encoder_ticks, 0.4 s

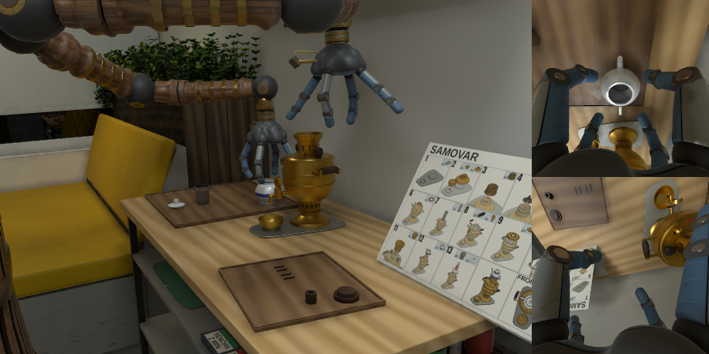R joints 32 88 -83 87 85 -101 26, 755 -152 318, -1 -9 -100, 88 48 -5, 95, tips 0 -57 179, 144 0 160, 1 57 178, -146 0 158. L joints 43 67 -85 82 66 -91 -99, 764 266 103, 0 0 -100, 73 68 0, 110, tips 0 65 179, 65 0 179, 0 -65 179, -65 0 179. Torso joints 390. Base. Camera 38 -1150 451, 44 87 -22, 89 -46 -4
2407,3048,1104,3037,3013,897,2341,95,0,-57,179,144,0,160,1,57,178,-146,0,158,2536,2806,1083,2986,2800,1008,922,110,0,65,179,65,0,179,0,-65,179,-65,0,179,390,0,0,2048

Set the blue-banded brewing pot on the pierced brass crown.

2499,3103,1059,3064,3044,905,2241,95,0,-57,179,147,0,157,1,57,178,-146,0,158,2537,2808,1084,2988,2800,1007,923,111,0,65,179,65,0,179,0,-65,179,-65,0,179,389,0,0,2048
